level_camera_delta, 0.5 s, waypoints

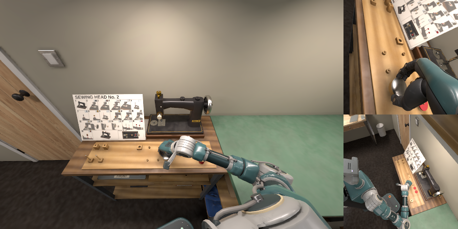R -32 618 303, 0 100 -1, -77 1 64, 38, tips 15 19 124, 24 72 126, 7 74 125, -10 41 59, -22 41 53. Base. Head -21 44. Camera 653, 0 69 72, 100 0 0

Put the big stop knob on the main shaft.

R584468531475519510485t500517497i499492498m500492498r500501498l500500499 B500500500
